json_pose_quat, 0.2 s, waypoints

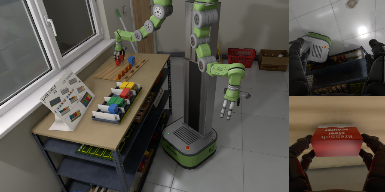R 208 -788 78, 8 -16 -98, 88 47 0, 94, tips 19 -55 147, 18 55 147, -18 55 147, -18 -55 147. L 212 527 144, 0 0 -100, 97 26 0, 126, tips 18 74 147, 18 -74 147, -18 -74 147, -18 74 147. Base. Camera 1125 1075 957, -44 -70 -56, -81 58 -10
{"right": {"position": [0.208, -0.788, 0.078], "rotation": [0.075, 0.514, 0.853, -0.046], "gripper": 0.094, "thumb": [0.019, -0.055, 0.147], "index": [0.018, 0.055, 0.147], "middle": [-0.018, 0.055, 0.147], "ring": [-0.018, -0.055, 0.147]}, "left": {"position": [0.212, 0.527, 0.144], "rotation": [0.001, 0.608, 0.794, 0.001], "gripper": 0.126, "thumb": [0.018, 0.074, 0.147], "index": [0.018, -0.074, 0.147], "middle": [-0.018, -0.074, 0.147], "ring": [-0.018, 0.074, 0.147]}, "base": [0.000, 0.000, 0.000]}

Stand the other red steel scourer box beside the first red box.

{"right": {"position": [0.208, -0.788, 0.079], "gripper": 0.078, "thumb": [0.019, -0.039, 0.147], "index": [0.018, 0.030, 0.147], "middle": [-0.018, 0.031, 0.147], "ring": [-0.018, -0.031, 0.147]}}
